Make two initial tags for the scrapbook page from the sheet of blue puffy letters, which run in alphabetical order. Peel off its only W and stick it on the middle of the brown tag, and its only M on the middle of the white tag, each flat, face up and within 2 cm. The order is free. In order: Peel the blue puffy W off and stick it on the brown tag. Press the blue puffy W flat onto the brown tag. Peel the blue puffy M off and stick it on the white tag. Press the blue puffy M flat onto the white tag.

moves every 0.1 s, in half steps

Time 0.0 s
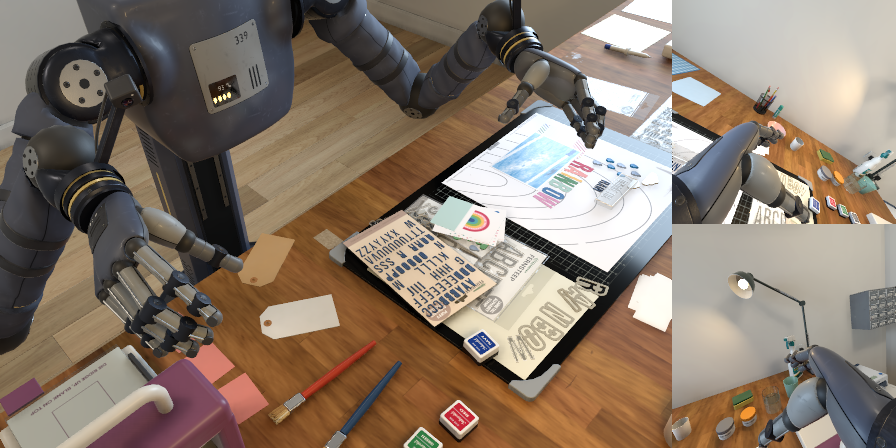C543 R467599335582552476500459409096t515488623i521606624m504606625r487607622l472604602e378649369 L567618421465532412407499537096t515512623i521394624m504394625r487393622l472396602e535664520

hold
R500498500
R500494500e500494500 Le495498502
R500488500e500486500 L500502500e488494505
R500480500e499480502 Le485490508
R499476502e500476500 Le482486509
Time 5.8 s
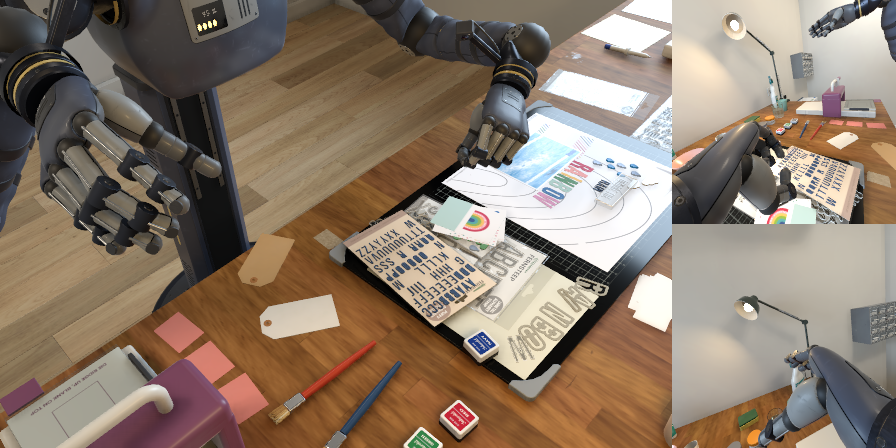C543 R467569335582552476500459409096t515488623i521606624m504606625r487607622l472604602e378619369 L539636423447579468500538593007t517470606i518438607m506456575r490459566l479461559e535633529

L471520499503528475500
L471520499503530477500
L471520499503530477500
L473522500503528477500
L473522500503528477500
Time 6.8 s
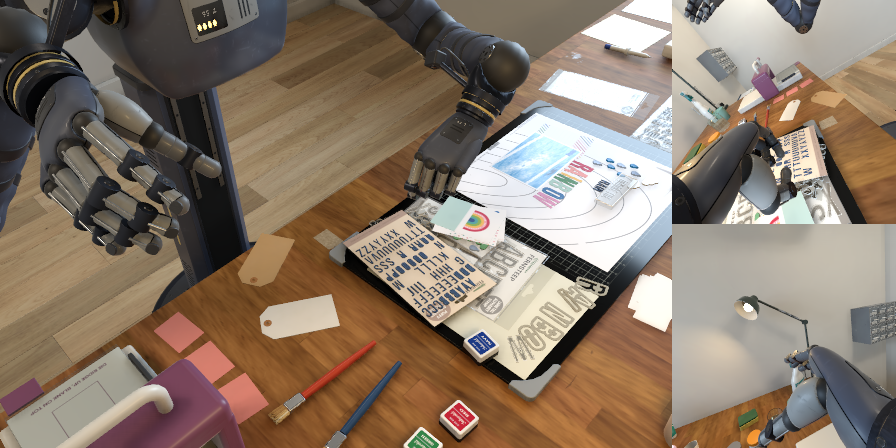C543 R467569335582552476500459409096t515488623i521606624m504606625r487607622l472604602e378619369 L525651424480598495565517574007t518469607i518437608m506456575r490459566l479461559e541630517

L481528502503528477500
L484528501502526479500
L489524499503522481500
L494518499502516487500
L497512501502510492500
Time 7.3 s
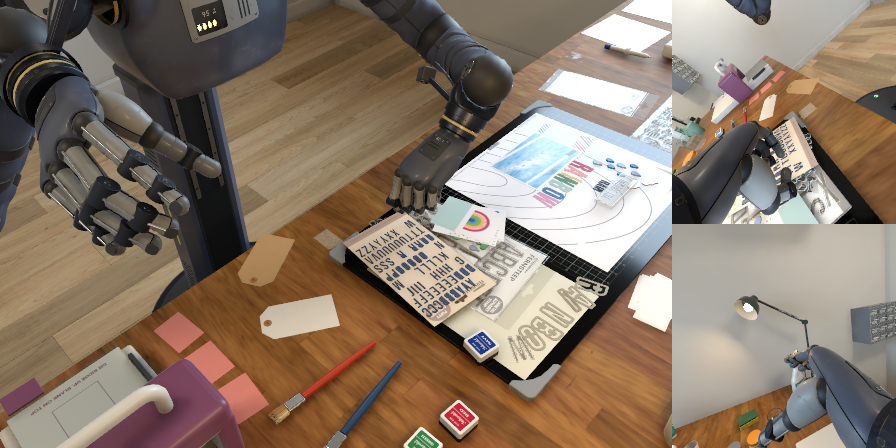C543 R467569335582552476500459409096t515488623i521606624m504606625r487607622l472604602e378619369 L522657424496600499580504560007t518469607i518437608m506456575r490459566l479461559e542630512

L499506502500506496500
L500500500
hold
hold
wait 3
L499510497
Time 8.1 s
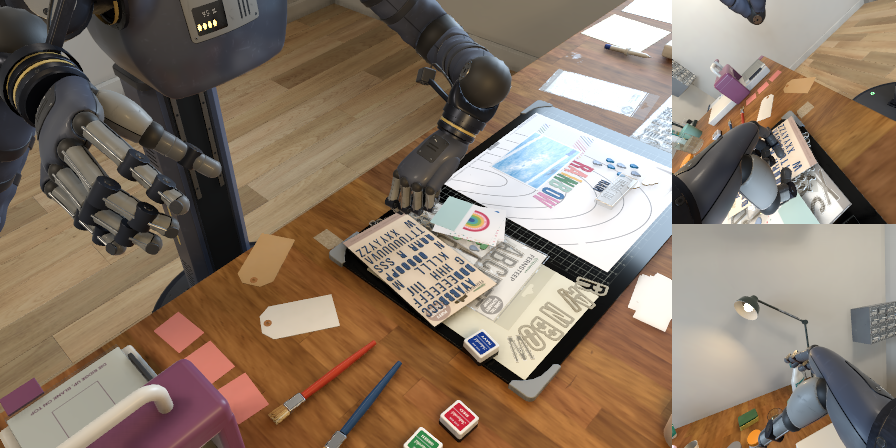C543 R467569335582552476500459409096t515488623i521606624m504606625r487607622l472604602e378619369 L522658424498600499581503558007t518469607i518437608m506456575r490459566l479461559e542629512

L498530495
L496542494
L496546494
L497540496
L498530499
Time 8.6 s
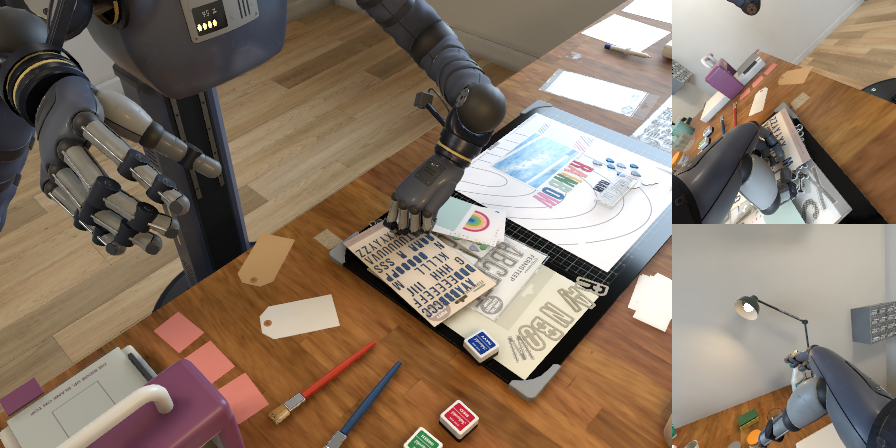C543 R467569335582552476500459409096t515488623i521606624m504606625r487607622l472604602e378619369 L522667422498600499581503558006t518469606i518437608m506456575r490459566l479461559e539632512

L500520500
L499516502t499500501
L499510502
L499508502t500499501i500500501m500500499
Lt500497500i500503500m500500497r500500498l500500498
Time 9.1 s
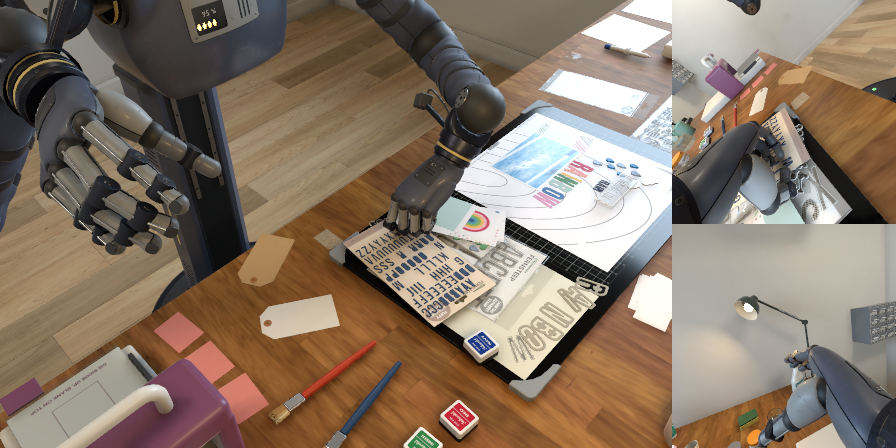C543 R467569335582552476500459409096t515488623i521606624m504606625r487607622l472604602e378619369 L522668422498600498581503559006t518468605i518437607m506456574r490459566l479461559e539632512

Lt500496499i500503499r500500497l500500497
Lt500497500m500500497
L502506501i500501500m500500497r500500497l500500497
Lt500501501i500500501m500500497r500500497
Li500499502m500500497l500499498
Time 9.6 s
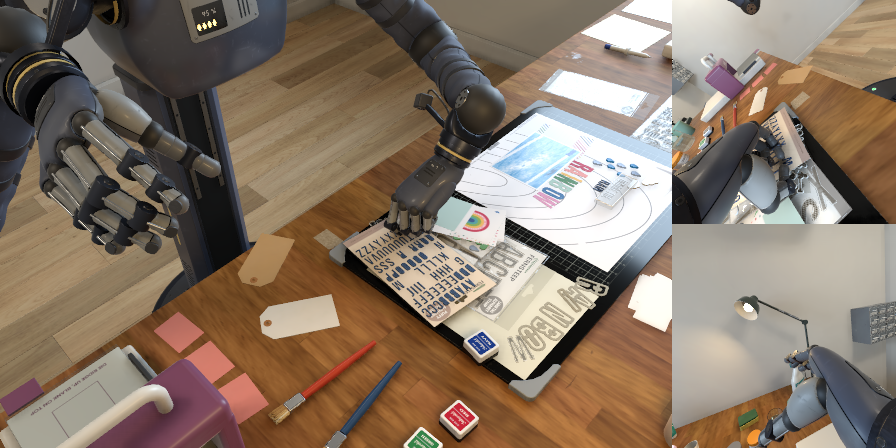C543 R467569335582552476500459409096t515488623i521606624m504606625r487607622l472604602e378619369 L522668422498600498581503558001t518465604i518440606m506456569r490460561l479461555e539632512

Lt500503502m500500499r500499499l500499500
Lm500500501r500499501
Li499498502m500500502l500500502
Lt500500501i500500501
L499508502m500500499l501500500
Lr500500499
Lt500499501l500500499
Ll500500499
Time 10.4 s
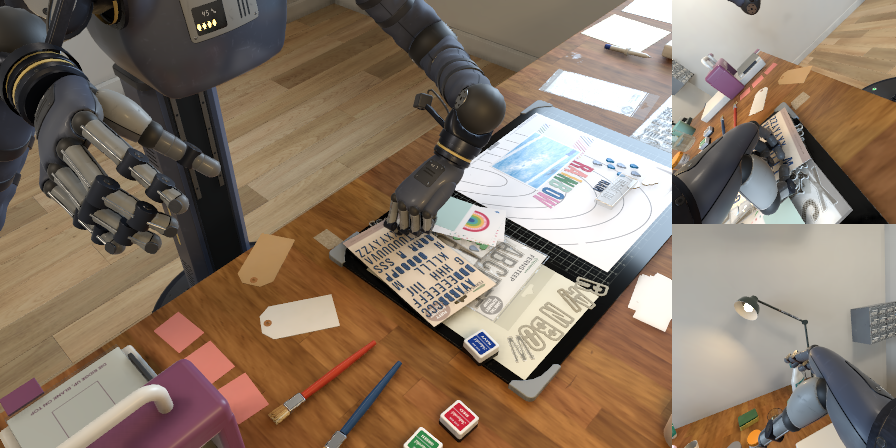C543 R467569335582552476500459409096t515488623i521606624m504606625r487607622l472604602e378619369 L521668422498600498581503559001t518465605i519441606m506456568r490459561l479460555e539632512

hold
hold
L501508503
hold
L501506503
hold
L499504502
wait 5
L501502503
L501500503
L500498500i500501500m500500499r499500499
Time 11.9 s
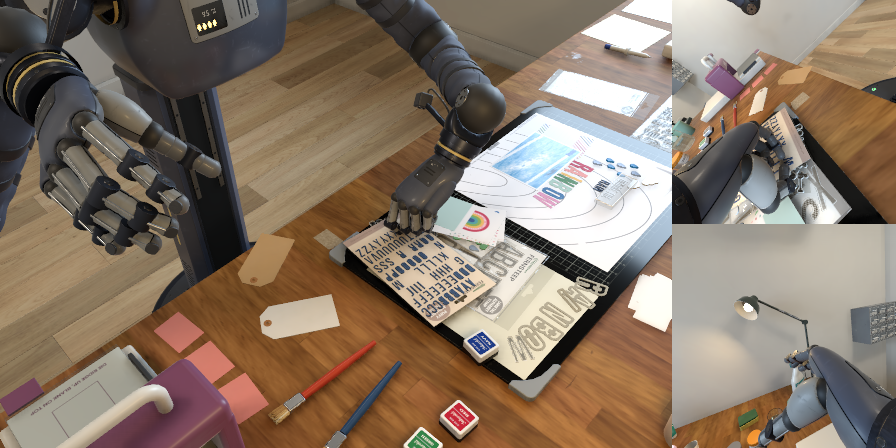C543 R467569335582552476500459409096t515488623i521606624m504606625r487607622l472604602e378619369 L522667422498600499581503559000t518464605i519440607m506456568r490459561l479460555e539632512

L500496500
L500494500t500499500
L500488500i500501500
L497482501
L489478499
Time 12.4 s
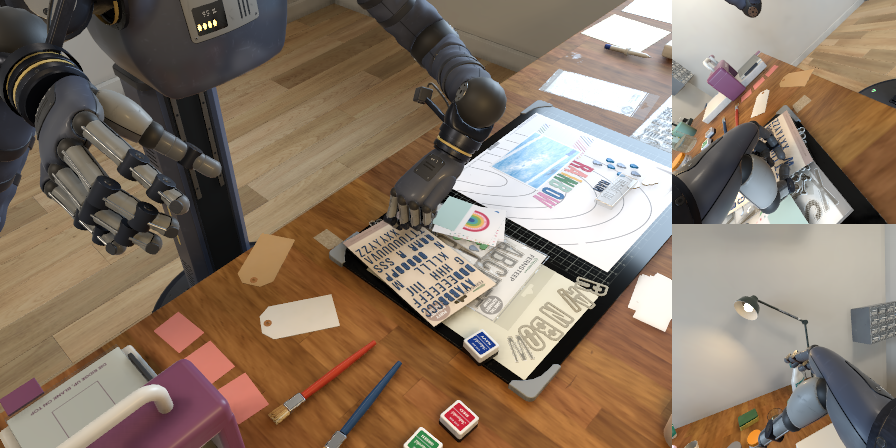C543 R467569335582552476500459409096t515488623i521606624m504606625r487607622l472604602e378619369 L521664422498600499581503558000t518464606i519441607m506456567r490459560l479460555e540632511

L478476496i500502500
L456476490
L436480486
L421486484
L411490481
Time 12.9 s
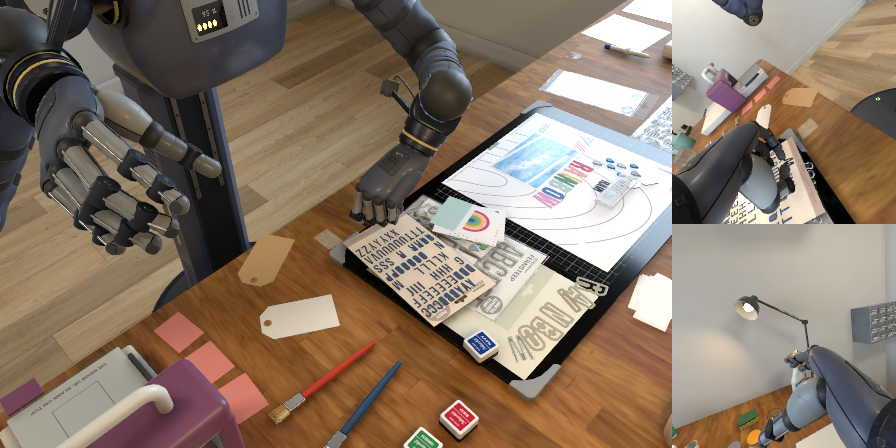C543 R467569335582552476500459409096t515488623i521606624m504606625r487607622l472604602e378619369 L506659419498600499581502558000t518464606i518441608m506456567r490459560l479460555e538634507

L407494481m500500501
L407500481
L407504481
L407508481
L409510482
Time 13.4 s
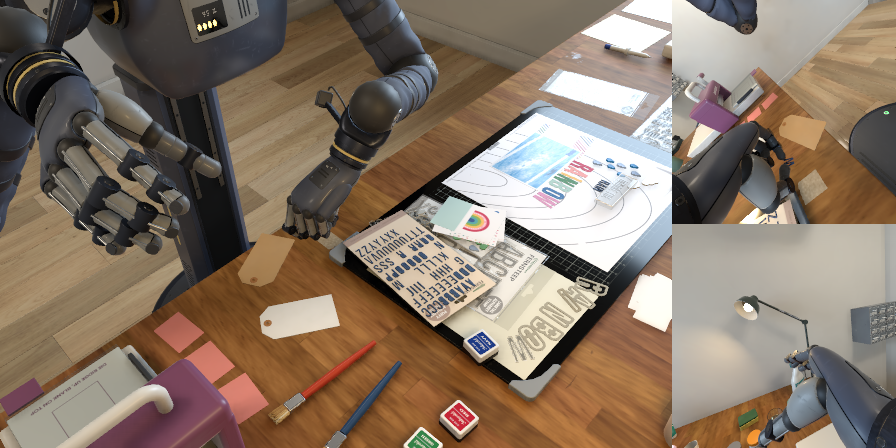C543 R467569335582552476500459409096t515488623i521606624m504606625r487607622l472604602e378619369 L483660414498600499581502559000t518464606i518441608m506457568r490459560l479460555e528639496

L411514481e447522467
L424518483e450520475
L439518488
L459516493
L473512496
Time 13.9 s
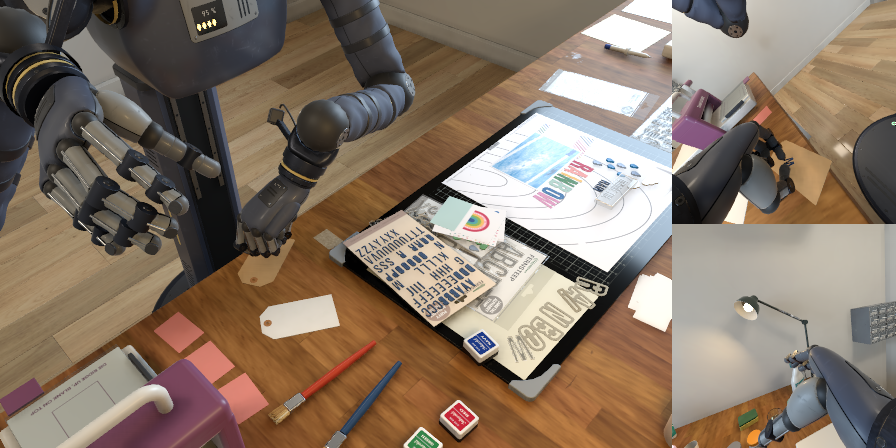C543 R467569335582552476500459409096t515488623i521606624m504606625r487607622l472604602e378619369 L463664410498600499581502559000t518464606i518441608m506457568r490459560l479460555e517644490

L486508497i500502499
L494504499
hold
L500500500
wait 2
L504512495
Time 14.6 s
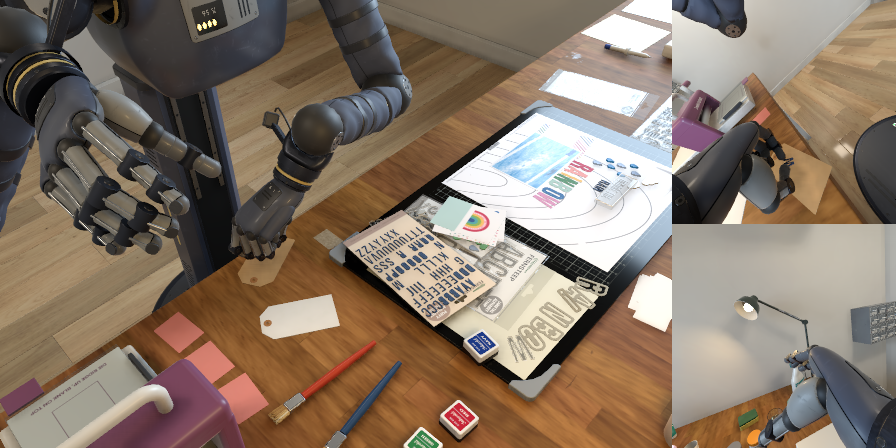C543 R467569335582552476500459409096t515488623i521606624m504606625r487607622l472604602e378619369 L462665410498600499581503558000t518464606i518441608m506457568r490459560l479460555e516644490

L509524491
L506526492
L504522497
L501516498
L500508500
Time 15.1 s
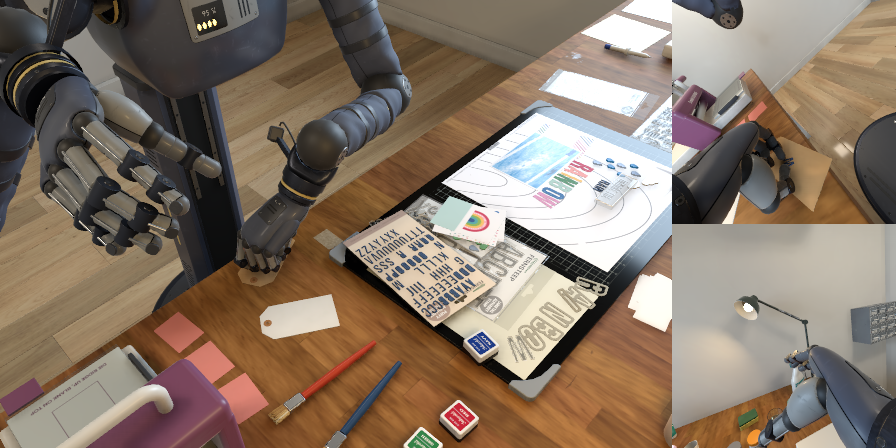C543 R467569335582552476500459409096t515488623i521606624m504606625r487607622l472604602e378619369 L463671409498600499581502558000t518464606i518441607m506457568r490459560l479460555e515645491

L500504500
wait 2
Lt500499500i500501500
Lt500499500i500500501
L502502501t500502500i500498500
L502500501
R500500500 L500496500
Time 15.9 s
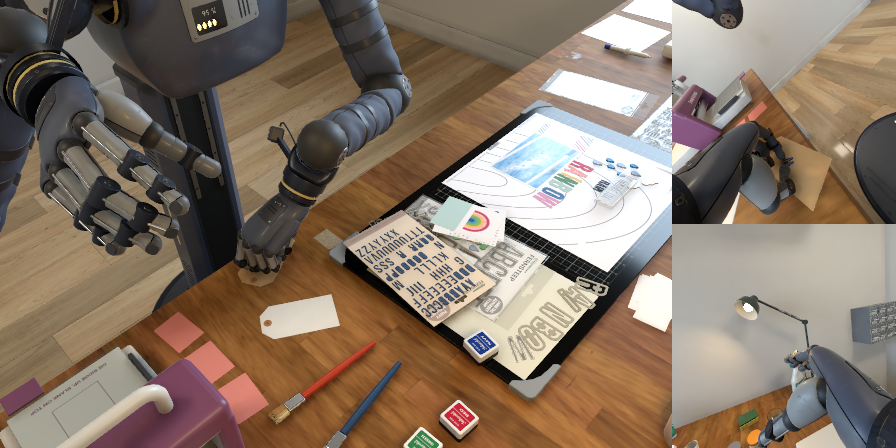C543 R467569335582552476500459409096t515488623i521606624m504606625r487607622l472604602e378619369 L463671409498600499581503558002t518466605i518440607m506457568r490459560l479460555e515645491

L501490503501500498500
L509488513504500491500t500501500i500499500m500500502r500500502l500500501
L518492522510500485500t500501501m500500504l500500502
L516500517508500488500i500499501m500500504r500499503
L505508507t500501501m500500503r500500502l500500502
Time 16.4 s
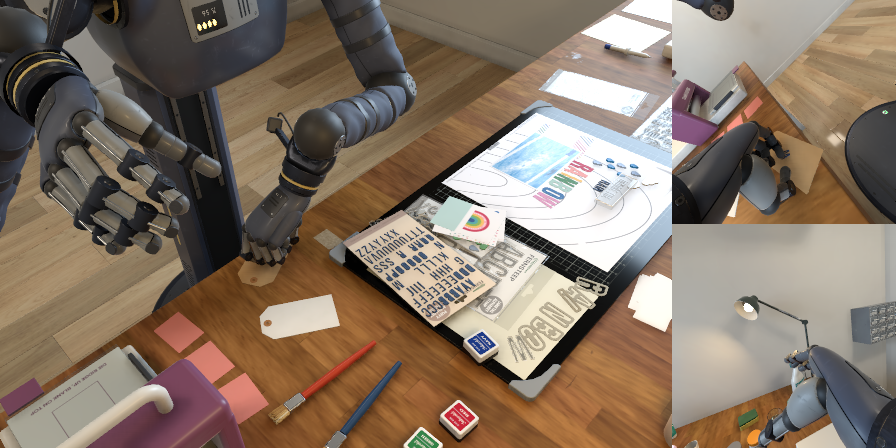C543 R467569335582552476500459409096t515488623i521606624m504606625r487607622l472604602e378619369 L466670412506600504581493558004t518467606i518439608m506457572r490459563l478460557e517644490

L499512502m500500502r500500502
L498512499r500500502l500500502
Li499499501r500500502
Ll501500501
Li499497502r500501501
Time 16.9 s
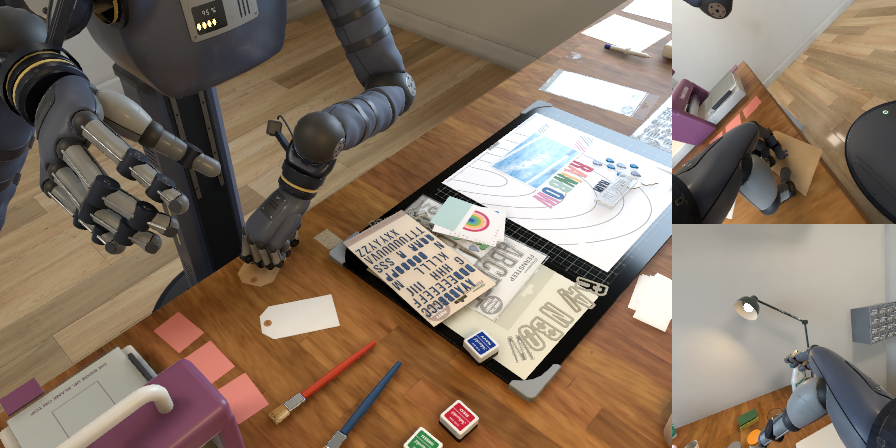C543 R467569335582552476500459409096t515488623i521606624m504606625r487607622l472604602e378619369 L466670412505600503581494558004t518468607i518440606m507457574r490459565l478460559e517644490

Ll501501501
L502504501i499497503
L504494500i499496503
L510480498
L526462488503500499500
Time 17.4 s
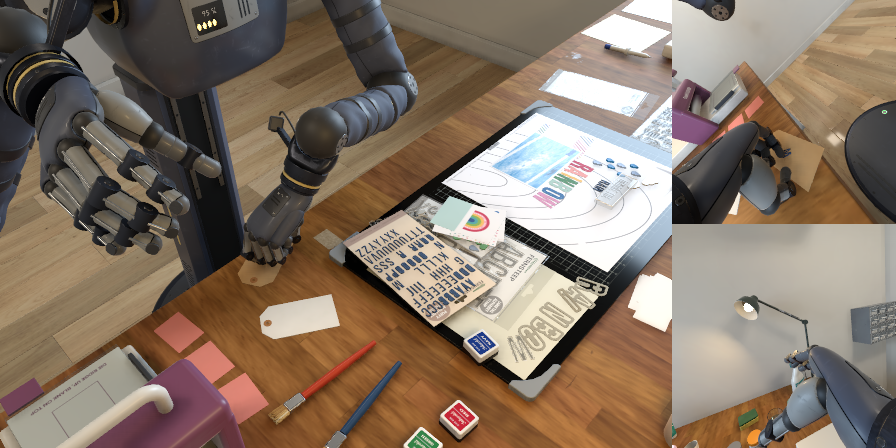C543 R467569335582552476500459409096t515488623i521606624m504606625r487607622l472604602e378619369 L468668412506600504581493558006t518468607i517436609m507457574r490460566l479461560e518643489

L547452481i500501500m500500501
L570456470501498498500i500502499
L587468463
L595478460504500497500e534470477
L598488459
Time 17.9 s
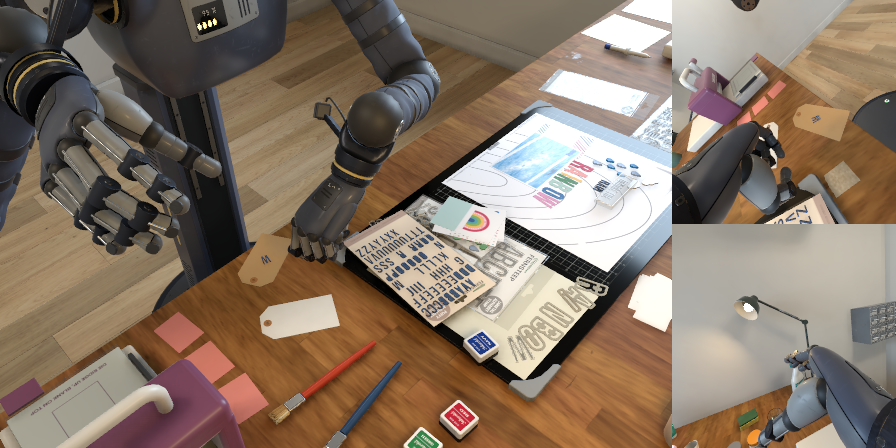C543 R467569335582552476500459409096t515488623i521606624m504606625r487607622l472604602e378619369 L489658402507600506580491559005t518468607i518438608m507457574r490460566l479461560e527636483

L598496459
L595502460501500498500
L584506465
L568508471501500498500
L547508481
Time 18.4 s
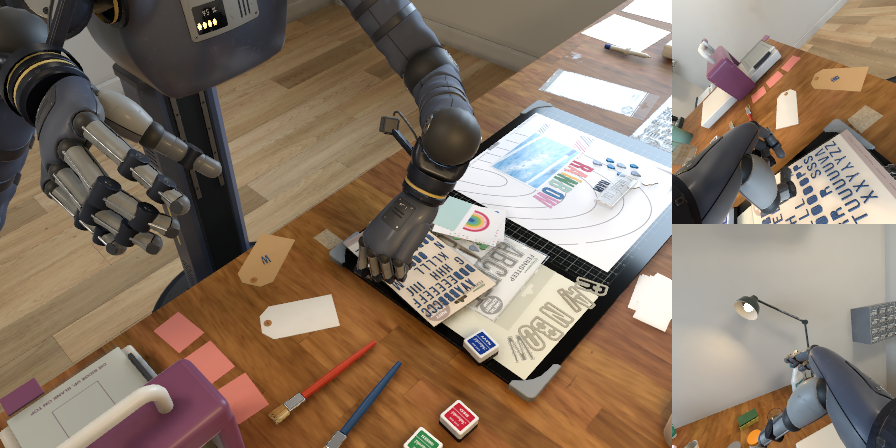C543 R467569335582552476500459409096t515488623i521606624m504606625r487607622l472604602e378619369 L511660393508599507580489558005t518468607i518438608m507457574r490460566l479461560e534629477

L529506487
L514504494
L506502496
L503500499
hold
hold
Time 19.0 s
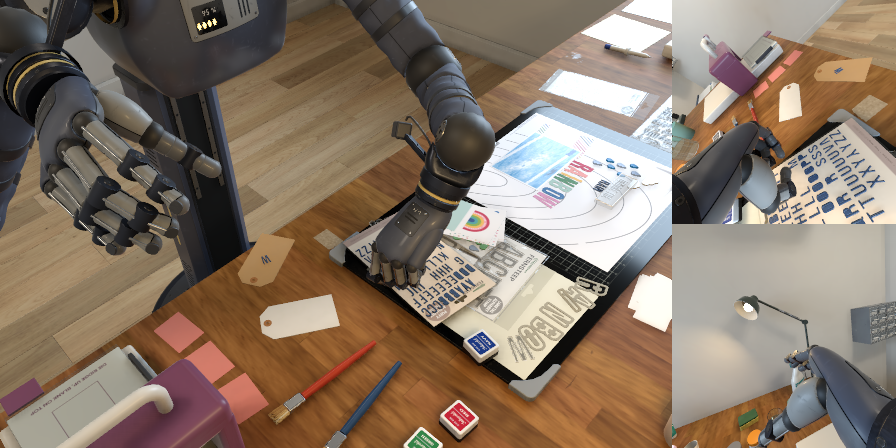C543 R467569335582552476500459409096t515488623i521606624m504606625r487607622l472604602e378619369 L514660392508599507580489558005t518468607i518438608m507457574r490460566l479461560e535627476

hold
L500510500
L500524500
L497536501
L497540501498500499500
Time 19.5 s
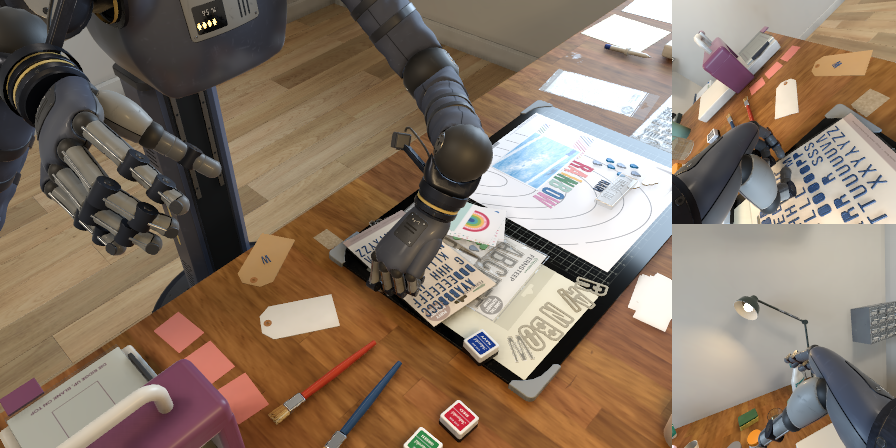C543 R467569335582552476500459409096t515488623i521606624m504606625r487607622l472604602e378619369 L514665392508599507580489558005t518468607i518438608m507457574r490460566l479461560e534628477

L500532500
L500518500
L500512500
hold
L501510503
hold
Lt500501501i500499501
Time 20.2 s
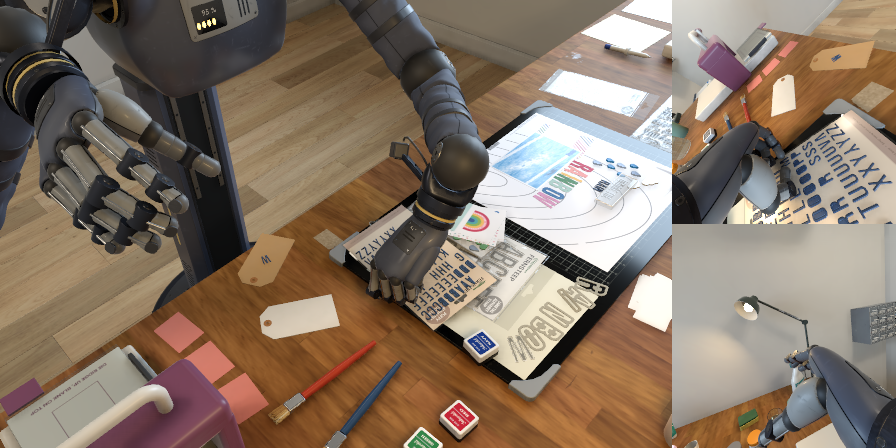C543 R467569335582552476500459409096t515488623i521606624m504606625r487607622l472604602e378619369 L514669391509599506580489559004t518467606i518439607m507457574r490460566l479461560e533630477

hold
hold
Lt499501502
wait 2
Lt500496501i500504501
hold
Li500505501
L501508503i500505500
L503508504t500503500i500501500
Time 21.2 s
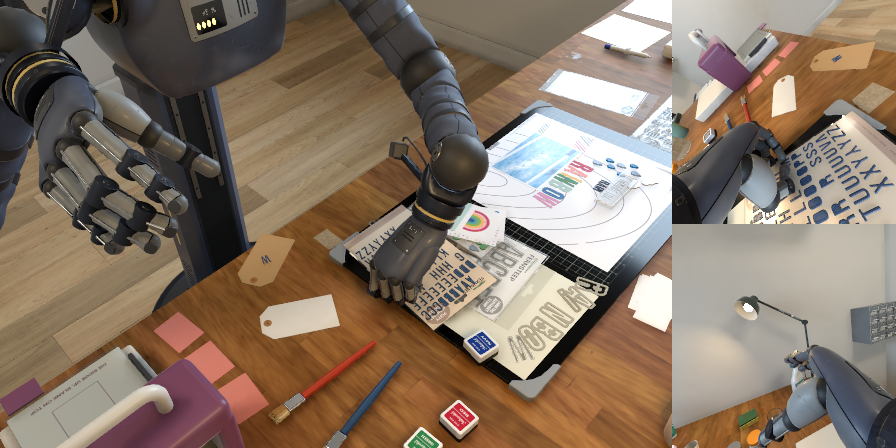C543 R467569335582552476500459409096t515488623i521606624m504606625r487607622l472604602e378619369 L514668391509599506580490559000t518464606i518443608m507457574r490460566l479461560e533630477

L503510504t500500499i500502499m500500498r500500499l500500498
Lm500500497r500500497
Lt500499500m500500497l501500497
Li500502500m500500497r500500497
Lm500500497r500499497l501499498
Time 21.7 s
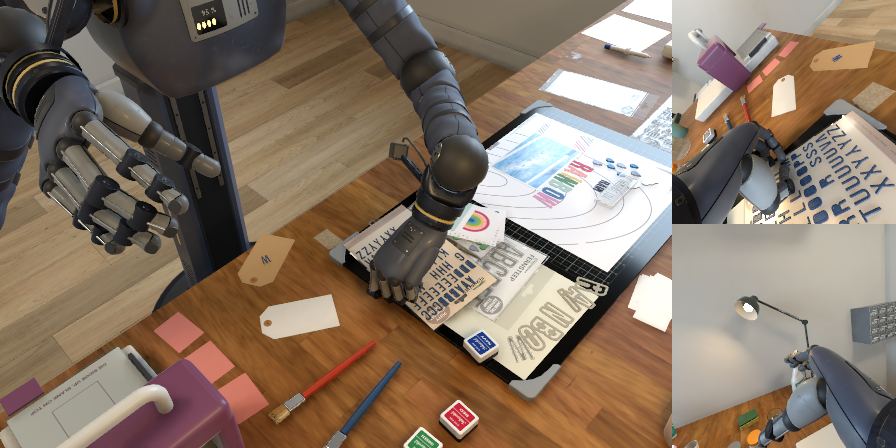C543 R467569335582552476500459409096t515488623i521606624m504606625r487607622l472604602e378619369 L514669391509599506580490559000t518465605i519443607m507457571r490460562l479461557e532630477

hold
hold
L505506504m500499498l500500499
L505504504
hold
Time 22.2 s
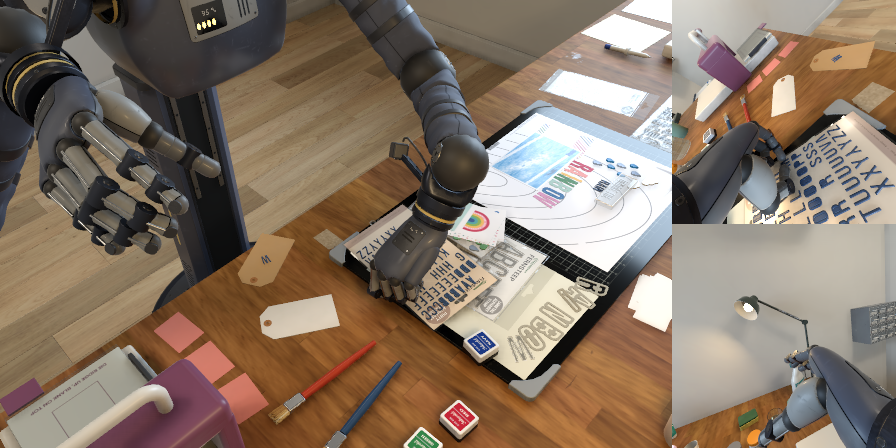C543 R467569335582552476500459409096t515488623i521606624m504606625r487607622l472604602e378619369 L514669391509599506580490559001t518465605i519443607m507456567r490459561l479460555e533630477

L503500504
L503498504
L501494503t500498499i500503499
L500486500
L496478498
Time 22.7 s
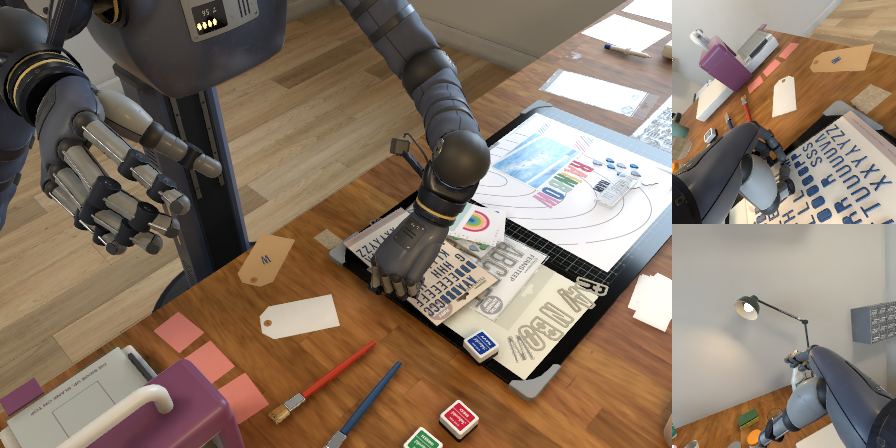C543 R467569335582552476500459409096t515488623i521606624m504606625r487607622l472604602e378619369 L514667392509599506580489559001t518465606i519444608m507456567r490459561l479460555e533629477

L488472496499500502500t500497499
L470472492498500504500
L451476487497500505500
L431482482497500505500
L418490477497500505500
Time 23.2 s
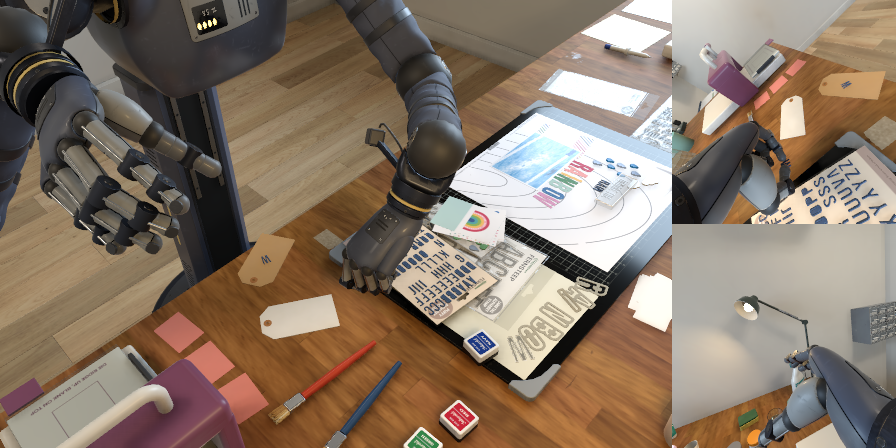C543 R467569335582552476500459409096t515488623i521606624m504606625r487607622l472604602e378619369 L501661388505600504581493559001t517465606i519444608m507456567r490459561l479460555e530630474

L414498476495500506500
L414504476494500508500
L419512478495500506500
L433516483496500505500
L451518487497500505500
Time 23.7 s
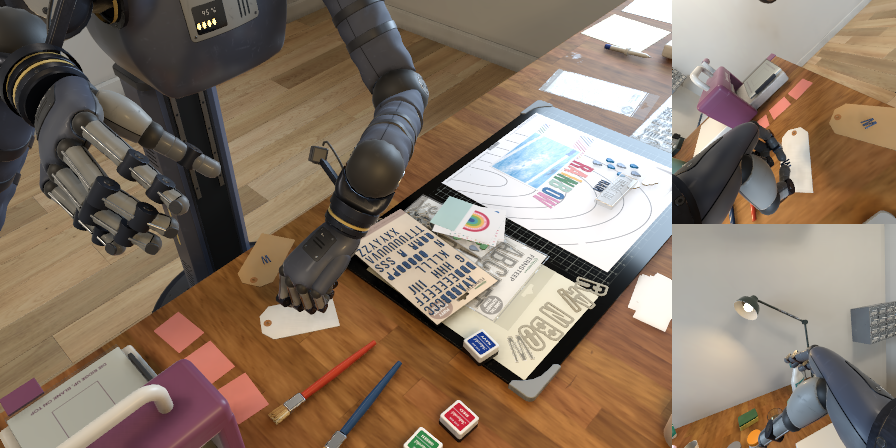C543 R467569335582552476500459409096t515488623i521606624m504606625r487607622l472604602e378619369 L480663382499600500581500559001t517465606i519444608m507456567r490459561l479460555e520633468

L469516491
L485512495
L492506498
L496502500
hold
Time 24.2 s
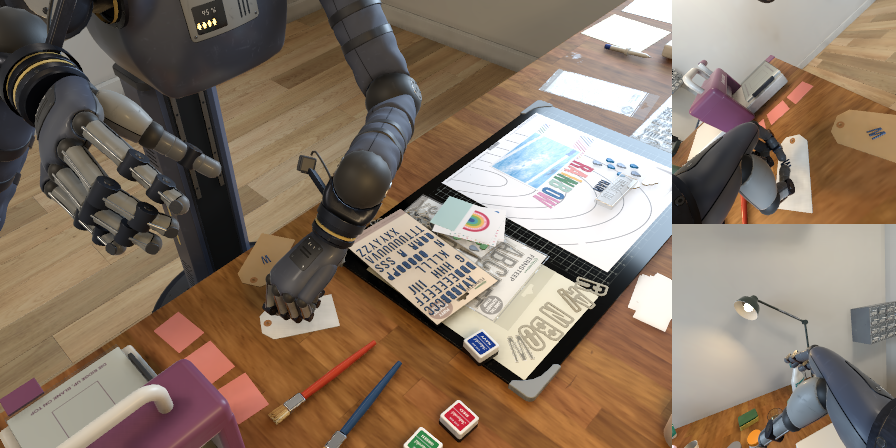C543 R467569335582552476500459409096t515488623i521606624m504606625r487607622l472604602e378619369 L477665381498600500581501559001t517465606i519444608m507456567r490459561l479460555e517634468

hold
hold
L500512500497500501500
L498524499
L498528499
L498520499
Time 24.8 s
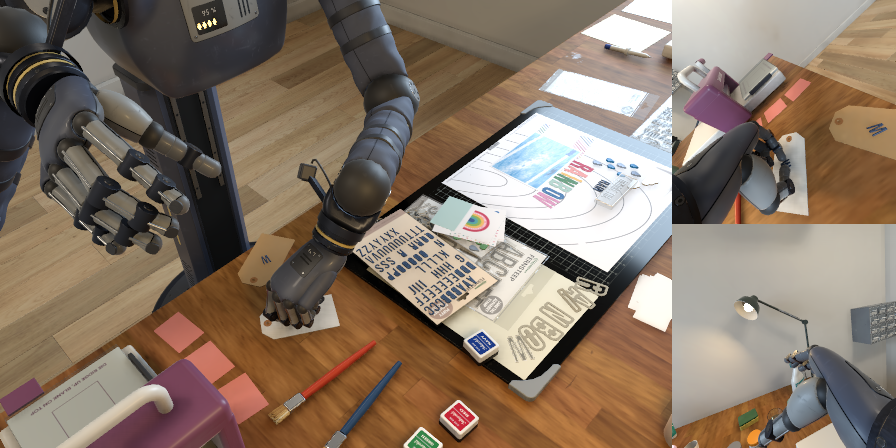C543 R467569335582552476500459409096t515488623i521606624m504606625r487607622l472604602e378619369 L477669381498600499581502559001t517465606i519444608m507456567r490459561l479460555e516635469

L500512500497500501500
L500508500
hold
hold
hold
Lt500499500i500501500
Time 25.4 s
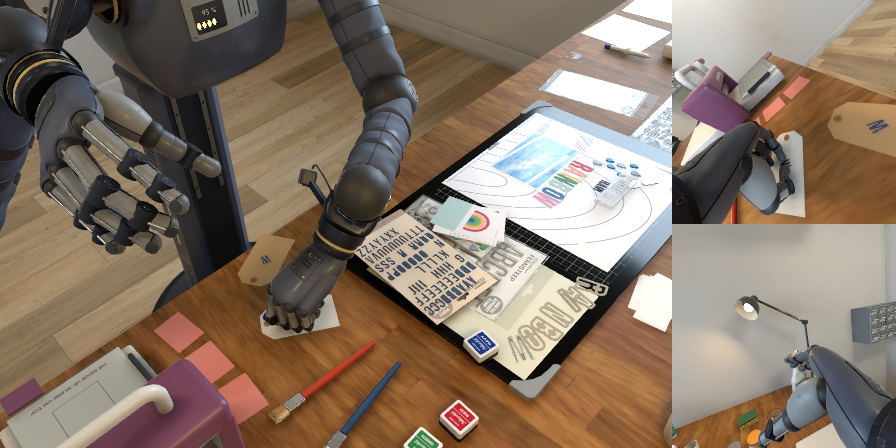C543 R467569335582552476500459409096t515488623i521606624m504606625r487607622l472604602e378619369 L476671381497600498581504559001t517465606i519444608m507456567r490459561l479460555e516636469

L500502500t500499500i500500501
L500500500t500502500i500498500
Lt500503501i500497500
L502496501t500504500i499496500
L504490502501500498500
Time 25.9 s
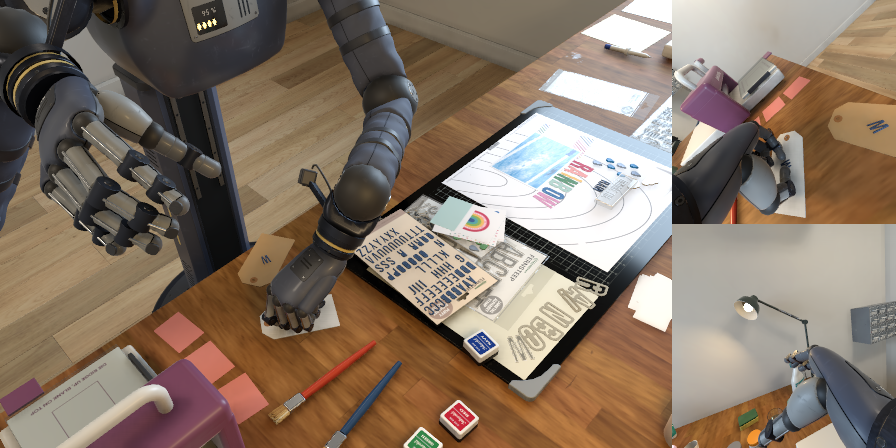C543 R467569335582552476500459409096t515488623i521606624m504606625r487607622l472604602e378619369 L476670381498600498581503559004t517468606i518441608m507456567r490459561l479460555e516636469

L514488507506500492500t500501500i499498500m500500501r500500501l500500501
L524490514512500486500t500499500i500498500m500501504r500500502l500500502
L519500512508500488500m500501505r500500503l500500503
L507510504m500500505l500500502
L502512501r500500502l500500502
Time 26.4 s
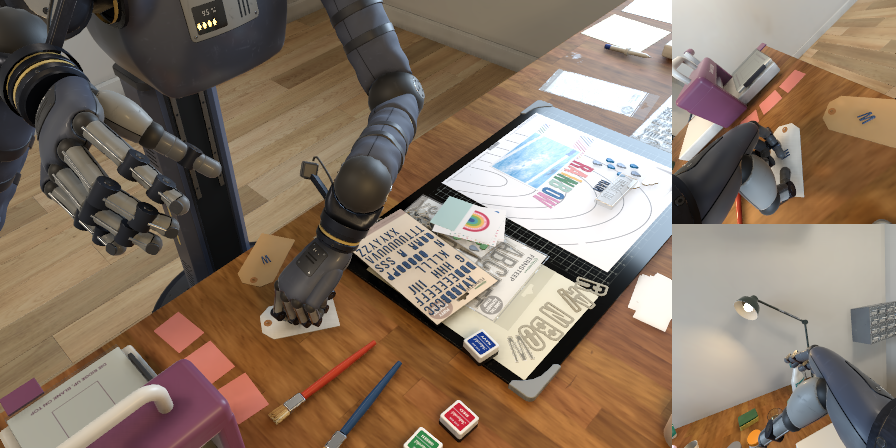C543 R467569335582552476500459409096t515488623i521606624m504606625r487607622l472604602e378619369 L481670383505600503581494559005t517468606i518438608m507457572r490459563l478460557e518634468

L500510500r500500502
L499508502
Lr500501501
L501506503503500499500l501501501
Li499499502
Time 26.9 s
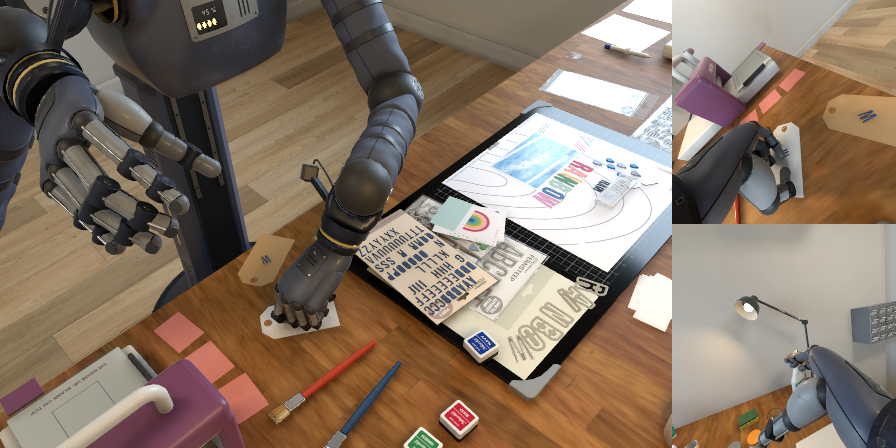C543 R467569335582552476500459409096t515488623i521606624m504606625r487607622l472604602e378619369 L480670383505600503581494559005t517468606i518439607m507456573r490460565l478460559e518634468

hold
L501504503
L501496503
L501486503t500505501i499494502m499500501
L505470504494498499500t499512501i497484500
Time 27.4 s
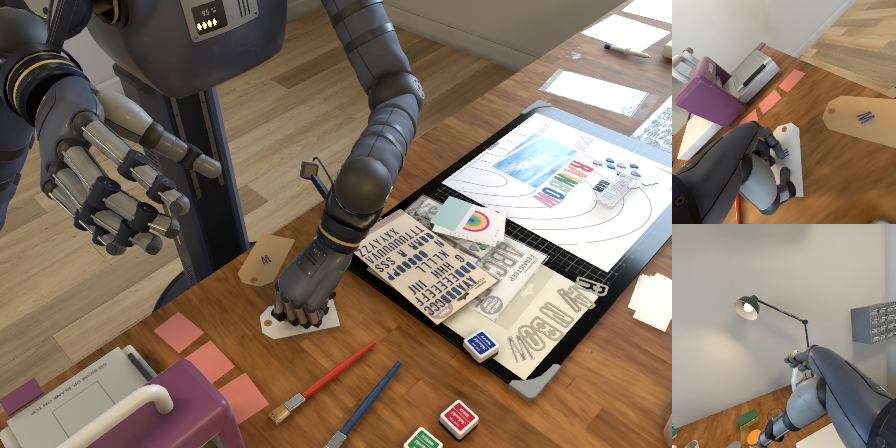C543 R467569335582552476500459409096t515488623i521606624m504606625r487607622l472604602e378619369 L480669383505600504581493559007t517468606i518437609m507456574r490460566l479461559e518634468

L511456510487494498500t498517504i497479505
L528444525482490500500t498517512i498478516
L548436539478486500500t499522516i499476515
L560440550475486501500t499527512i501482509
L565448554473486500500t503523504i501490501
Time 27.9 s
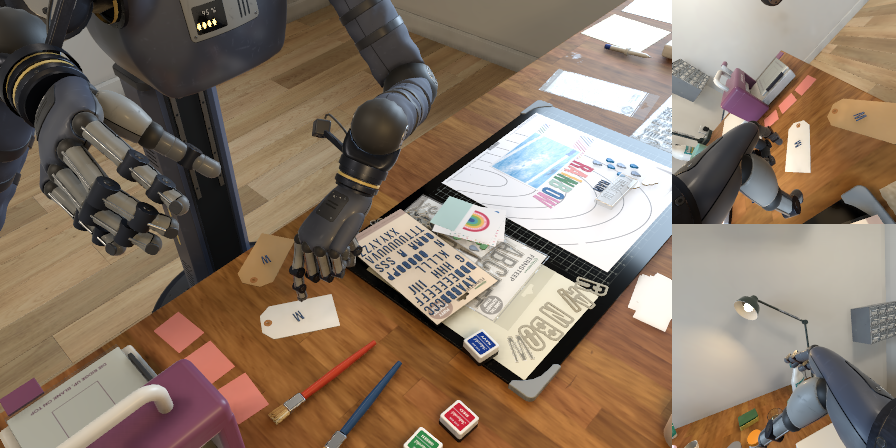C543 R467569335582552476500459409096t515488623i521606624m504606625r487607622l472604602e378619369 L490654390506599486575505567056t515499624i515401625m506456574r490460566l479461559e526636481

L566456557475486501500t500512500i500494499e529512595
L569462559475486501500t500504499i500496499e523508598
L571466559476486499500e521502602
L571468559476486499500
L573470560474486498500
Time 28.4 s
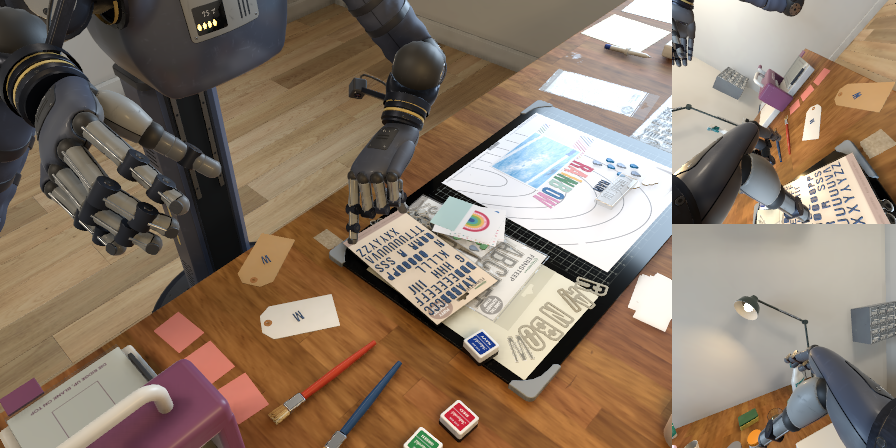C543 R467569335582552476500459409096t515488623i521606624m504606625r487607622l472604602e378619369 L509643405509593464565522573071t515512623i515395624m506456574r490460566l479461559e533637508

L573472560473486500500
L573474560475486501500
L574476559476486499500e494470608
L574476559474486498500
L573478560473486500500
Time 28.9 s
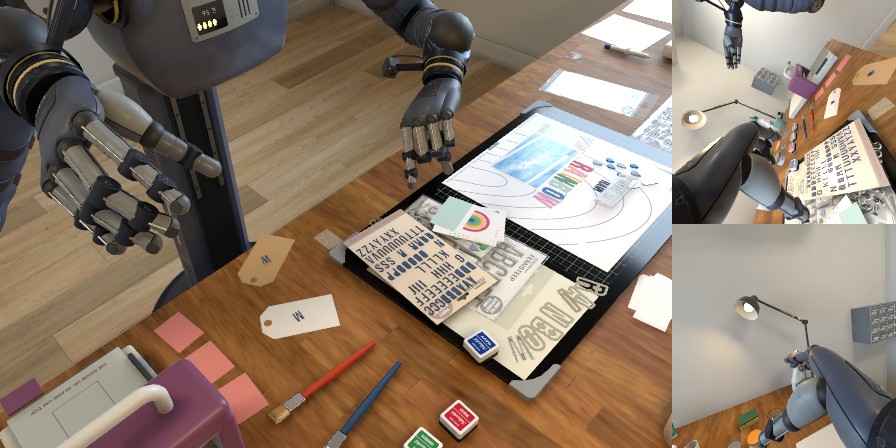C543 R467569335582552476500459409096t515488623i521606624m504606625r487607622l472604602e378619369 L529635420515581444556540573071t515512623i515395624m506456574r490460566l479461559e534629539

L575480561473486500500e482452596
L574482559476486499500e474460581
L567486551478486500500
L557488543482488500500
L542492532487492500500
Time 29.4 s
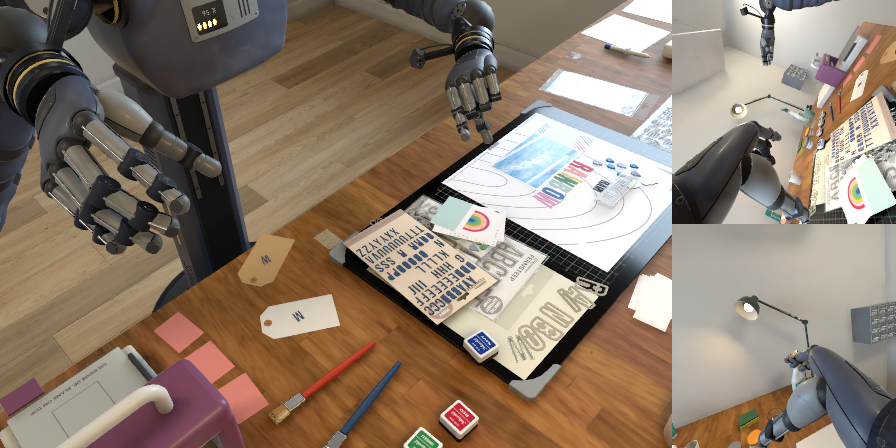C543 R467569335582552476500459409096t515488623i521606624m504606625r487607622l472604602e378619369 L547630434523568430547555569071t515512623i515395624m506456574r490460566l479461559e526620558

L528496520491494500500
L514498512
L505500504498498499500
hold
hold
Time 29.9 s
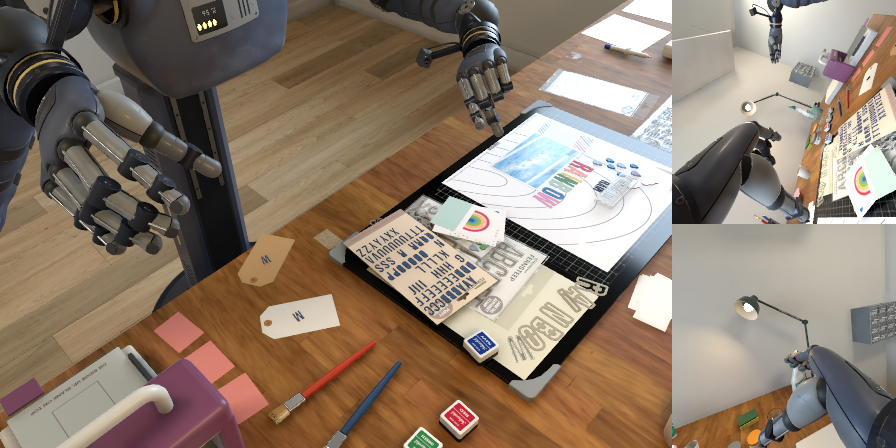C543 R467569335582552476500459409096t515488623i521606624m504606625r487607622l472604602e378619369 L551629437525564428545558567071t515512623i515395624m506456574r490460566l479461559e522623560

hold
hold
hold
hold
hold
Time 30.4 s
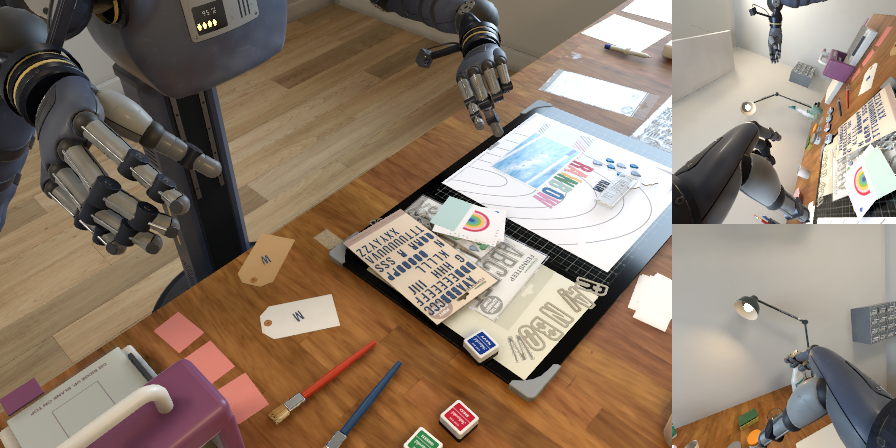C543 R467569335582552476500459409096t515488623i521606624m504606625r487607622l472604602e378619369 L551629437525564428545558567071t515512623i515395624m506456574r490460566l479461559e522623560

hold
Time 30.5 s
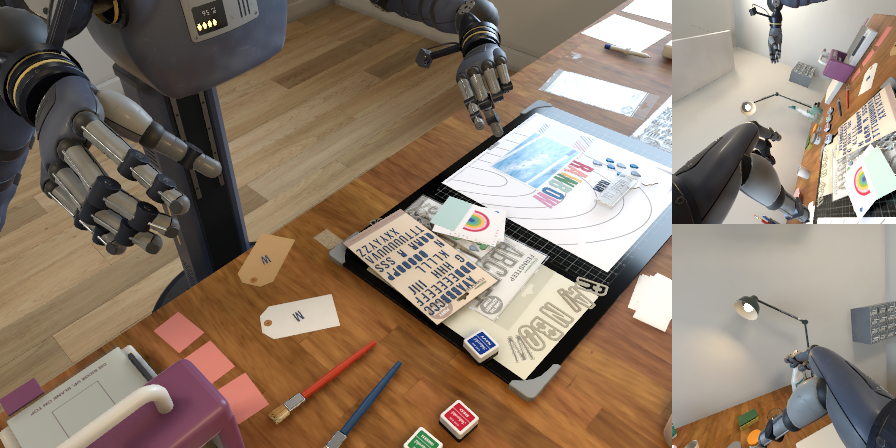C543 R467569335582552476500459409096t515488623i521606624m504606625r487607622l472604602e378619369 L551629437525564428545558567071t515512623i515395624m506456574r490460566l479461559e522623560

hold
hold
hold
hold
hold
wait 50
done
